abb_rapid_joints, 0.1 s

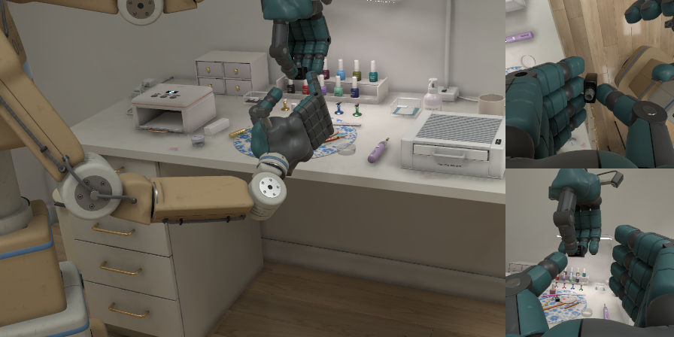R joints 20 4 59 135 -61 -39, 641 -55 267, 56 70 45, 76 -65 8, 65, tips 0 -47 180, 43 44 183, 14 44 183, -14 44 183, -43 44 183. L joints 71 4 45 18 -107 54, 694 66 299, 2 -10 -99, -83 -56 3, 13, tips 0 21 180, 43 -17 183, 14 -17 183, -14 -17 183, -43 -17 183. Torso joints 582. Camera 142 -1369 719, 26 88 -40, 94 -32 -9
T_ROB_R: MoveAbsJ [20.0,3.9,58.9,135.3,-60.9,-38.9], vmax, fine, tool0;
T_ROB_R: g_MoveTo 64.7;
T_ROB_R: Set_thumb [0.0,-46.7,179.9];
T_ROB_R: Set_index [42.7,43.8,183.4];
T_ROB_R: Set_middle [14.2,43.8,183.4];
T_ROB_R: Set_ring [-14.2,43.8,183.4];
T_ROB_R: Set_little [-42.7,43.8,183.4];
T_ROB_L: MoveAbsJ [70.6,3.5,44.7,18.0,-107.5,53.7], vmax, fine, tool0;
T_ROB_L: g_MoveTo 12.8;
T_ROB_L: Set_thumb [0.0,21.5,179.9];
T_ROB_L: Set_index [42.7,-17.1,183.1];
T_ROB_L: Set_middle [14.2,-17.1,183.1];
T_ROB_L: Set_ring [-14.2,-17.1,183.1];
T_ROB_L: Set_little [-42.7,-17.0,183.1];
Set_torso [582.3];

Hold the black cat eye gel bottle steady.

T_ROB_R: MoveAbsJ [20.1,3.9,58.9,135.2,-60.9,-38.8], vmax, fine, tool0;
T_ROB_R: g_MoveTo 65.3;
T_ROB_R: Set_thumb [0.0,-47.3,180.0];
T_ROB_R: Set_index [42.7,43.9,183.5];
T_ROB_R: Set_middle [14.2,43.9,183.5];
T_ROB_R: Set_ring [-14.2,43.9,183.5];
T_ROB_R: Set_little [-42.7,43.9,183.5];
T_ROB_L: MoveAbsJ [74.7,1.2,40.9,20.8,-107.7,66.5], vmax, fine, tool0;
T_ROB_L: g_MoveTo 0.3;
T_ROB_L: Set_thumb [0.0,12.2,176.9];
T_ROB_L: Set_index [42.7,-12.5,181.4];
T_ROB_L: Set_middle [14.2,-12.5,181.4];
T_ROB_L: Set_ring [-14.2,-12.5,181.4];
T_ROB_L: Set_little [-42.7,-12.5,181.4];
